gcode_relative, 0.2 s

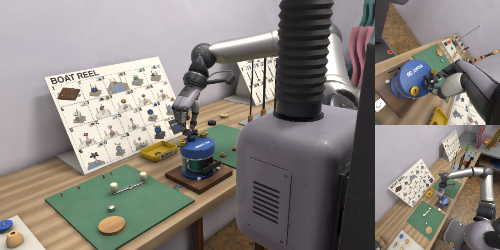R 413 -126 124, 0 -1 -100, -14 99 -1, 6, tips 12 26 104, 13 52 105, 5 38 53, -9 37 46. Base. Camera -158 409 429, 69 -64 -35, -69 -72 -5

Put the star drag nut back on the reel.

G91 G1 X-0.4 Y-1.9 Z0.7 A-0.2 B0.0 C-18.2 S0.0
